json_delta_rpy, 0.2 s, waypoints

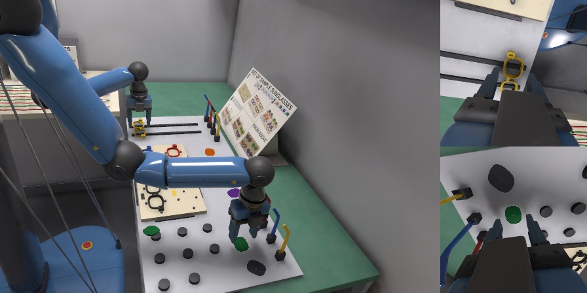R 564 -383 855, 0 1 -100, -100 -7 0, 53. L 340 238 863, 0 -1 -100, -100 0 0, 62. Base. Camera 253 -875 1503, 32 78 -54, 95 -30 13

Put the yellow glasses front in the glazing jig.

{"right": {"position": {"x": 0.1, "y": 0.0, "z": -0.1}}, "left": {"position": {"x": -0.6, "y": 31.6, "z": -0.3}, "rotation": {"roll": 0.7, "pitch": 0.0, "yaw": 0.0}}, "base": {"forward": 0.1, "left": -0.1, "turn_left": 0.0}}
